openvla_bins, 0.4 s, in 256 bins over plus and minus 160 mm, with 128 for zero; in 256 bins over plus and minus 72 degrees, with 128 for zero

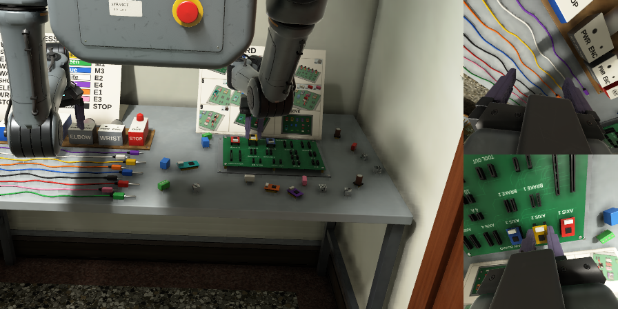R 68 -63 1500, -6 92 39, -100 -5 -4, 26. L -473 -72 1345, -5 88 47, 76 -27 59, 94. Base. Camera 696, 5 -88 -47

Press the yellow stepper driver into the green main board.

128 130 128 128 128 128 43 128 128 128 128 128 128 255 128 128 128
